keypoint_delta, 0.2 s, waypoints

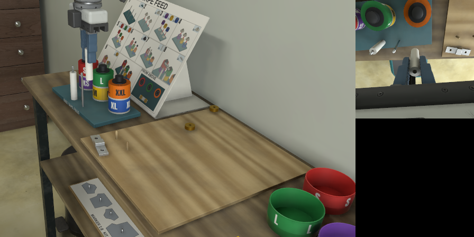R -195 327 957, 0 100 -1, 61 -1 -80, 18. Camera 1319, 3 45 89, 100 -7 0

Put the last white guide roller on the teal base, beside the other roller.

R482491526504500496497501506
